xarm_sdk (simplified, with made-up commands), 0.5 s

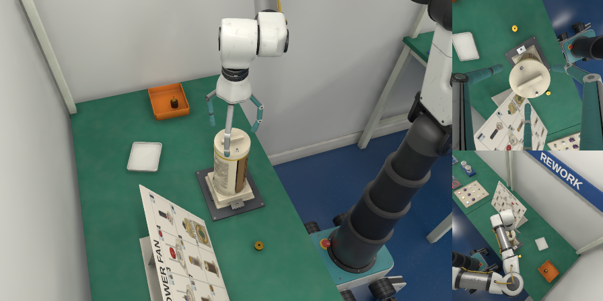R 483 -174 258, 1 1 -100, -55 83 0, 114, tips 0 -64 200, 55 32 200, -55 32 200. Base. Camera 701 428 979, -20 -60 -78, -96 29 3
arm.set_servo_cartesian([483.0, -174.2, 257.6, 179.8, 0.5, -146.5])
arm.set_gripper_position(555)
arm.move_thumb(0.0, -63.8, 199.5)
arm.move_index(54.6, 31.9, 199.8)
arm.move_middle(-55.0, 31.9, 199.9)
base.move(0.0, 0.0, 0.0)

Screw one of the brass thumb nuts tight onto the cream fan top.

arm.set_servo_cartesian([505.1, -275.8, 275.5, 179.7, 0.6, -136.9])
arm.set_gripper_position(554)
arm.move_thumb(0.0, -63.3, 200.1)
arm.move_index(54.8, 32.2, 199.6)
arm.move_middle(-55.3, 32.0, 199.8)
base.move(0.0, 0.1, 0.0)
